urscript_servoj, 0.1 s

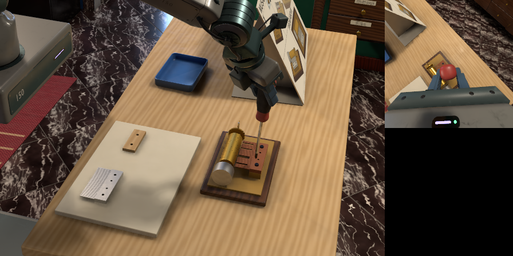R joints 40 53 48 82 -14 44 -57, 706 -27 228, 27 42 -87, 83 -56 -1, 33. Torso joints 596. Base. Camera 825 -1094 898, -20 79 -58, 96 27 4
servoj([0.6908, 0.9325, 0.8374, 1.4230, -0.2368, 0.7682, -0.9977])
rq_move(179)
set_torso([0.596])
set_base([0.000, 0.000, 0.0000])

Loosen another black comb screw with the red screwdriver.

servoj([0.5859, 0.8186, 0.6996, 1.5095, -0.2178, 0.6492, -0.7072])
rq_move(255)
set_base([0.000, 0.000, 0.0005])
